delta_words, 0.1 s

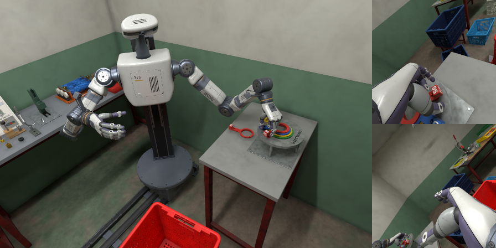R -291 540 721, 98 7 16, 17 -7 -98, 96, tips 15 -12 123, 21 106 124, 4 106 125, -13 107 122, -28 104 102. L 339 744 845, -10 99 -9, -45 4 89, 35, tips 15 -12 124, 15 -81 125, 6 -43 74, -9 -39 64, -21 -38 58. Base. Camera 1653, -4 62 78, 100 7 0

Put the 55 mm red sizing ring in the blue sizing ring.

R right 0 L left 5 up 42 near 5 open 1t500500500i500500500m500500499r500500501l501500501 B500500500
